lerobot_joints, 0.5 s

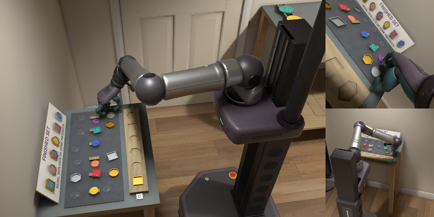R joints -11 86 -68 92 124 79 -113, 561 -196 865, 0 0 -100, 93 37 0, 24, tips 17 20 107, 16 74 108, 6 44 74, -10 40 66, -21 39 59. Torso joints 766. Base. Camera 486 878 1917, -10 -71 -70, -99 15 -1
{"j1.pos": -11.0, "j2.pos": 86.0, "j3.pos": -67.8, "j4.pos": 92.4, "j5.pos": 123.6, "j6.pos": 79.1, "j7.pos": -112.7, "grip.pos": 25, "thumb_x.pos": 16.5, "thumb_y.pos": 20.2, "thumb_z.pos": 106.7, "index_x.pos": 16.4, "index_y.pos": 74.4, "index_z.pos": 108.0, "middle_x.pos": 6.2, "middle_y.pos": 43.6, "middle_z.pos": 73.8, "ring_x.pos": -9.6, "ring_y.pos": 40.3, "ring_z.pos": 66.2, "little_x.pos": -21.0, "little_y.pos": 39.1, "little_z.pos": 59.4, "t1.pos": 766.3, "forward.pos": 0.0, "left.pos": 0.0, "turn_left.pos": 0.0}

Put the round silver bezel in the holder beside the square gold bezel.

{"j1.pos": -11.2, "j2.pos": 86.1, "j3.pos": -67.6, "j4.pos": 92.4, "j5.pos": 123.9, "j6.pos": 78.7, "j7.pos": -112.7, "grip.pos": 25, "thumb_x.pos": 16.6, "thumb_y.pos": 20.1, "thumb_z.pos": 106.7, "index_x.pos": 16.1, "index_y.pos": 74.1, "index_z.pos": 107.9, "middle_x.pos": 6.2, "middle_y.pos": 43.6, "middle_z.pos": 73.9, "ring_x.pos": -9.6, "ring_y.pos": 40.8, "ring_z.pos": 65.9, "little_x.pos": -21.1, "little_y.pos": 38.6, "little_z.pos": 59.6, "t1.pos": 766.3, "forward.pos": -0.1, "left.pos": 0.1, "turn_left.pos": 0.0}
